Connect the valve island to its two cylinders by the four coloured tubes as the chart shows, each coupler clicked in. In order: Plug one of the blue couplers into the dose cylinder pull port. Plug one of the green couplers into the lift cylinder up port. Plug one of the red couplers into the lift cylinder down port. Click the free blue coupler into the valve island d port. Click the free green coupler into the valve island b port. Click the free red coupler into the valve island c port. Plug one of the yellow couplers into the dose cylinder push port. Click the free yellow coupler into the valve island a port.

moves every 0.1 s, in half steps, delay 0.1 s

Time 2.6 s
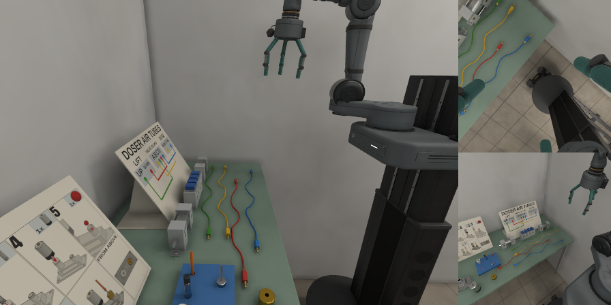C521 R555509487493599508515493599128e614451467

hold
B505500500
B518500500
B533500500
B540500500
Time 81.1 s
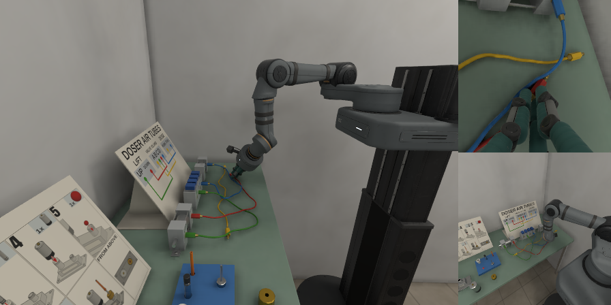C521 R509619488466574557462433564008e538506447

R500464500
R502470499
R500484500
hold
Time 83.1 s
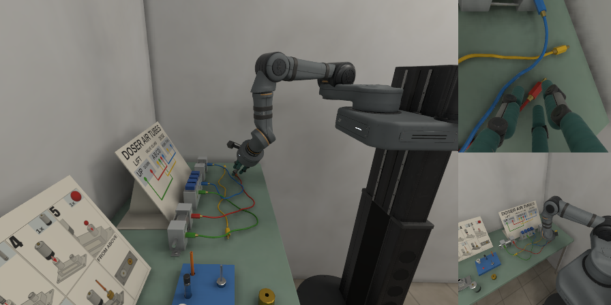C521 R512616490473574561470433568021e536503446

R503526510500504500500
R500522504
R499518503500500500479
R498510501
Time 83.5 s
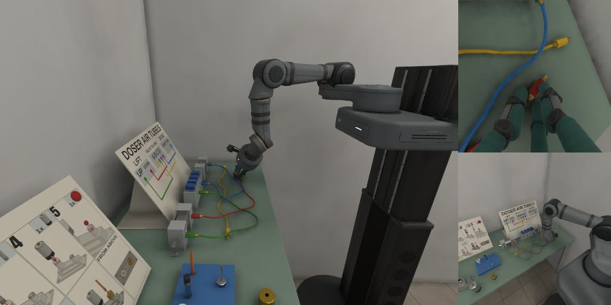C521 R512620491474574562471433568020e535507446

R497510504
hold
hold
R503504505
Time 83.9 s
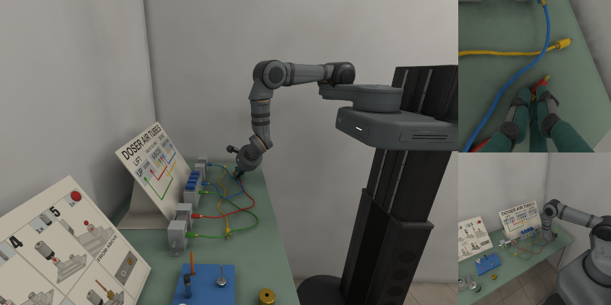C521 R512621490474574562471433568010e535508446

R503498505
R503484505
R501468502
R499464498
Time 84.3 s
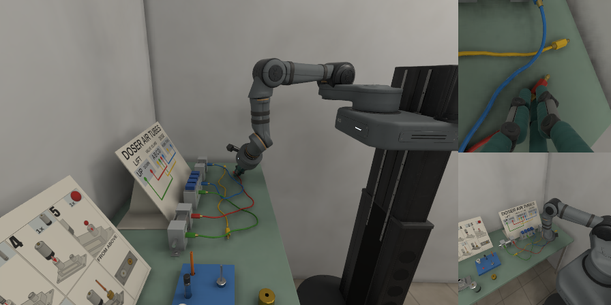C521 R512617491474574562471433568010e536504447

R500470500e511476503
R500484500e510486502
Re504496500
hold
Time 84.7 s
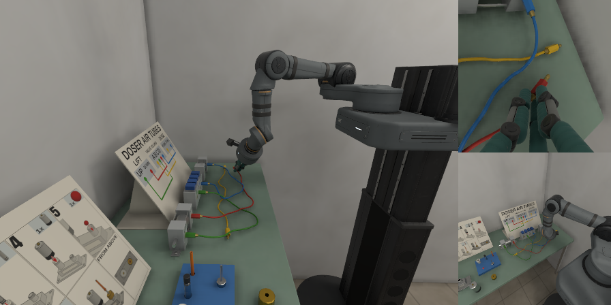C521 R512613491474574562471433568009e537500447

hold
hold
hold
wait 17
R495478489500494500500
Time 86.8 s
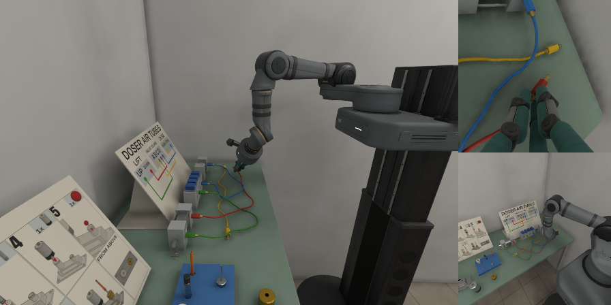C521 R512613491474574562471433568009e537500447

R487456475500484500500
R484446461500474500500
R485452449500468500500
R487472444500466500500
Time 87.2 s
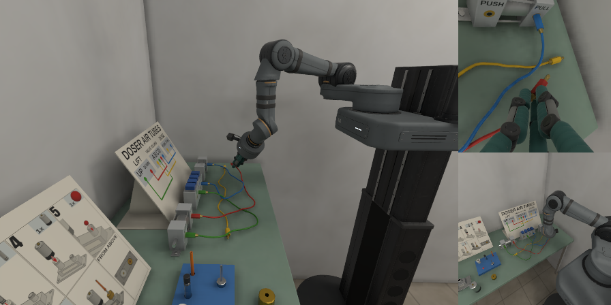C521 R509603483464574556460433562009e542490444

R488492446500464500500
R490500445500464500500
R492502444500464500500
R492502444500464500500
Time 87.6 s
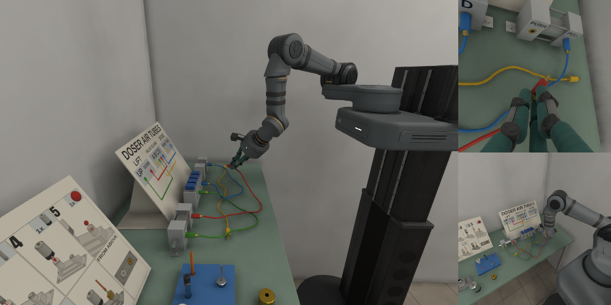C521 R507602471450574545445433549009e548489440

R490502445498462501500
R492504444497462499500
R492506445499464498500
R492506444500464500500
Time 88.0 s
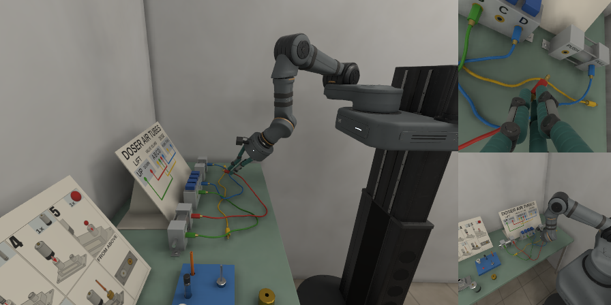C521 R505603461441574532435433535009e551490439

R489506443500464500500
R482510446498464501500
R471516456497464499500
R454528472497466499500
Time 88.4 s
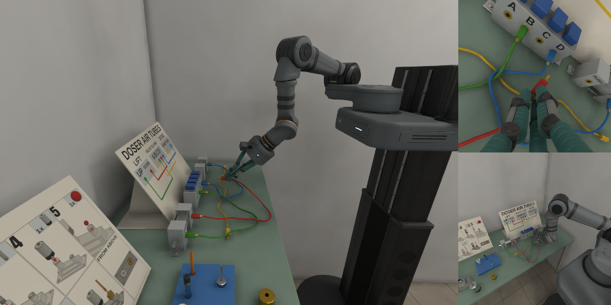C521 R501605448434574513428432514009e552492439

R441536485499470498500
R444532495500478500500
R457524499498486501500
R479512502
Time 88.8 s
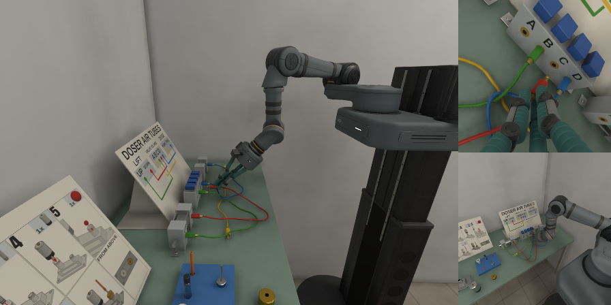C521 R490612446433574502426433502009e545499447

hold
R498498501500500500500
R498500501
hold
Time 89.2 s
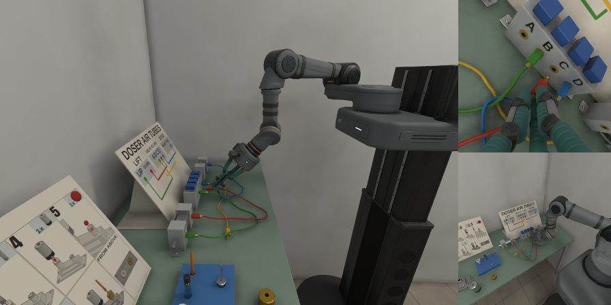C521 R489612446433574501426433501009e544499448

hold
hold
hold
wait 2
R491500500
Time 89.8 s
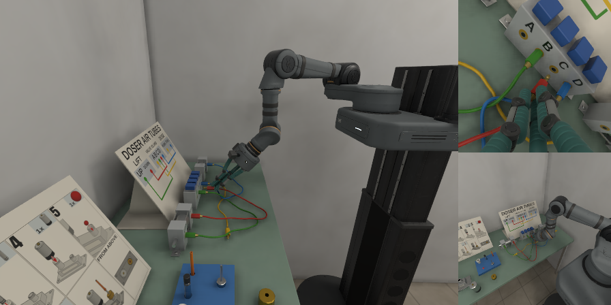C521 R489612446433574501426433501009e544499448

R482498500500498500500
R480498501
R485498501
R489500501
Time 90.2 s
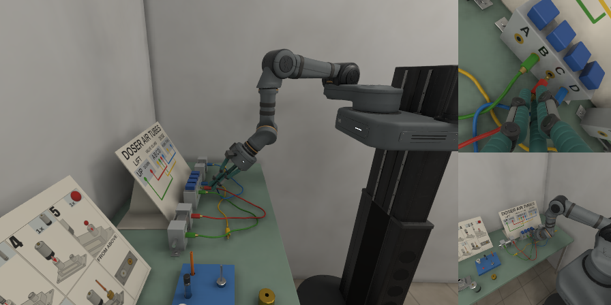C521 R486612447433574501426433501009e543499449

R490500498
R493500499
hold
hold
R496500500
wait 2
R488500499512500501500
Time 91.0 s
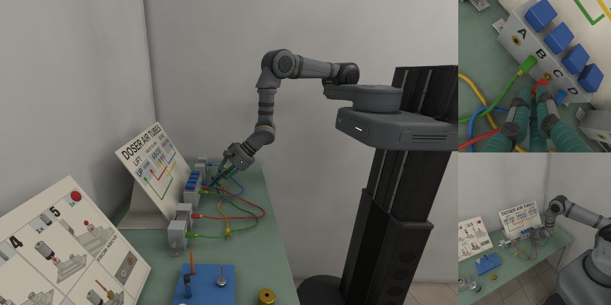C521 R485612447433574501426433501009e542499449

R481500498518500500500
R474500498513500500500
R466500499
R456498502490500503500
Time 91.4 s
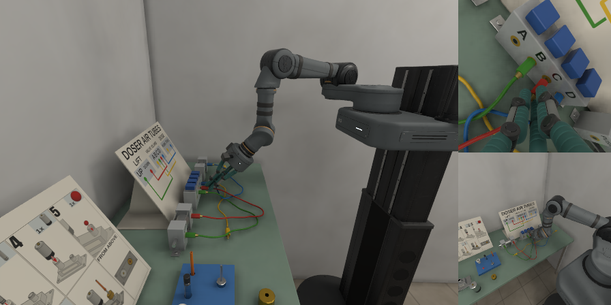C521 R483612446434575507425435495009e540499445

R445498503479500506500
R445498503475500508500
R453498504475502508500
R467498501483502511500
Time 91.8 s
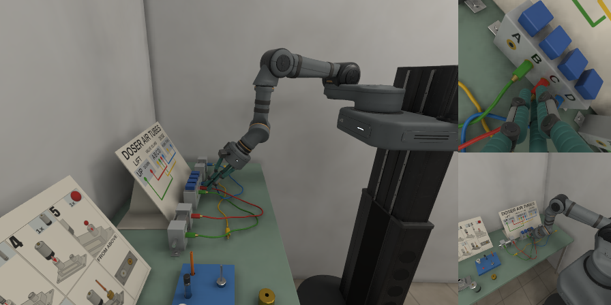C521 R482612447436577496423436503009e541499455

R484498499
R495500498505502509500
R503500496511500503500
R504500498508500503500
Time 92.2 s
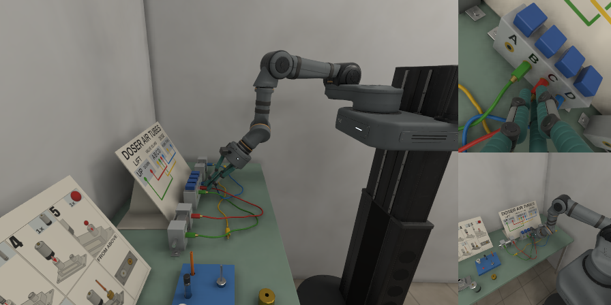C521 R482612447433574495426433506009e542500453

hold
hold
R502498499500500500513
R500496500
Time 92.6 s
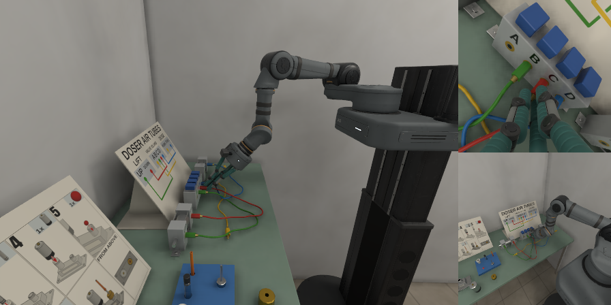C521 R482612447432574497426432504009e542500452

hold
R501494502500500500511
R507480501500508500500
R513462503502518499516
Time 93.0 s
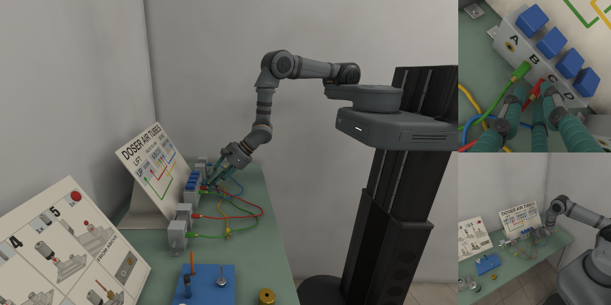C521 R482611447432573497426432504026e543499452

R517456511502528499500
R519460524502536499500
R518476545502538499500
R516492557502538499500
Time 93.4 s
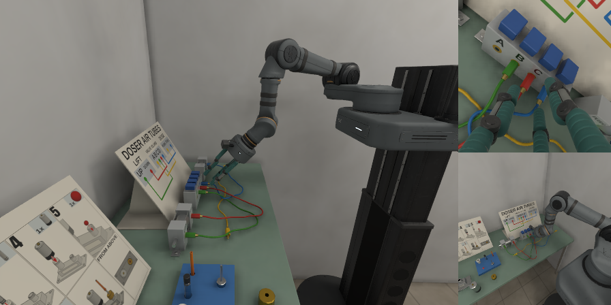C521 R486602450434574512429433520042e546490446

R515500564502540499500
R512500563502540499500
R512500563504538498500
R513500565504538498500
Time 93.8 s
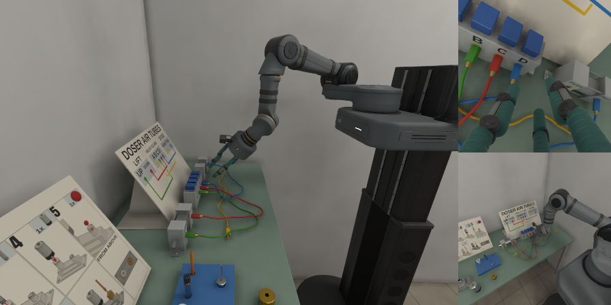C521 R489602464441574531437433539042e543489446

R513500565502538499500
R513500565503538501500
R513500565503538501500
R512500563504538498500
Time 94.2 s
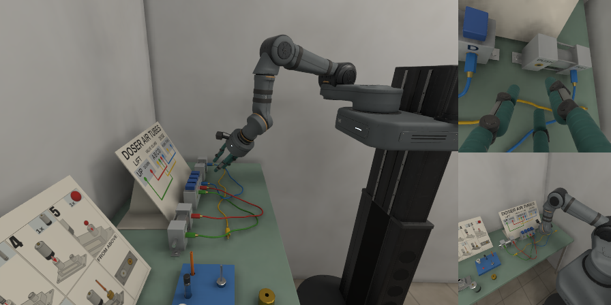C521 R492602476450574545448433553042e540490447

R512500563504538498500
R514500563502538499500
R513498565502538499500
R513500565502538499500
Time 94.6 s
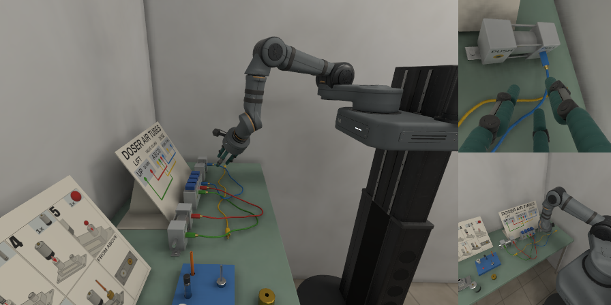C521 R494602489466574557463433565042e534490451

R511506562503538501500
R509514558503538501500
R508532550502536499500
R503544541502534499500
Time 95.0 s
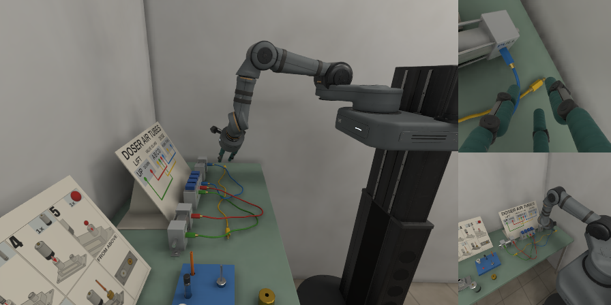C521 R497604504486574566485432572042e526496458

R501544529502526499500
R500534518502518499500
R499518507
R499506503501502502500
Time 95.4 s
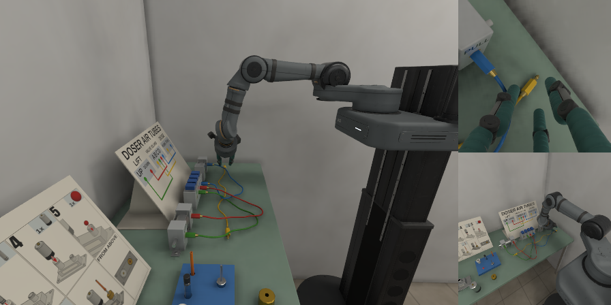C521 R497613510499573568498432573042e522505460

R500500500
hold
hold
R497516504500498500478
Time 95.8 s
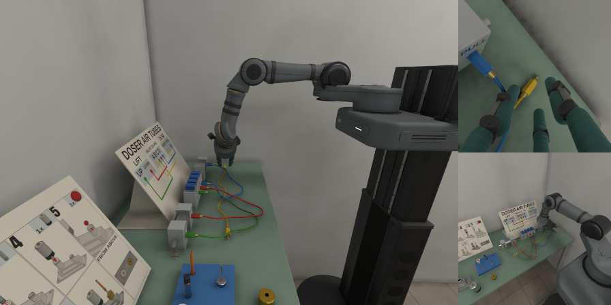C521 R497613510498573568498432573042e522505460

R496532509
R497536511
R496530506
R499522503
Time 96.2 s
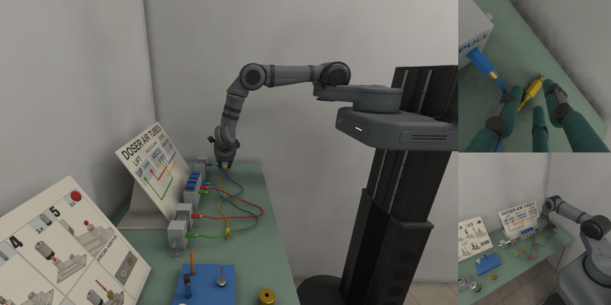C521 R496618512498573568498432573025e522512461

R501516502500500500479
R502512504
hold
R505508506
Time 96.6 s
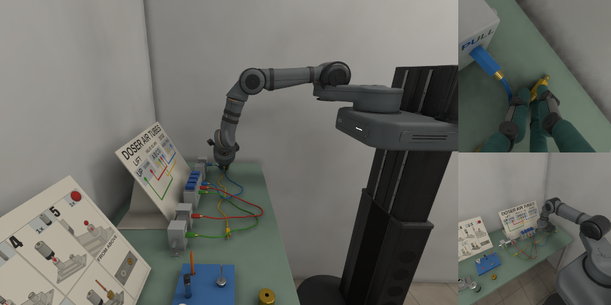C521 R496621512497573569498431573011e522514461

hold
R505504506
R505498506
R505484504
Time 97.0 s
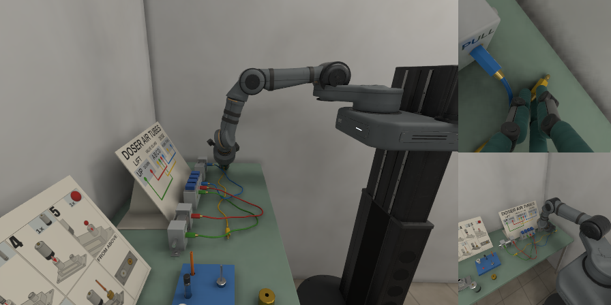C521 R496621512498573569498431573010e522513462

R501468502
R500464500
R500472500
R500484500
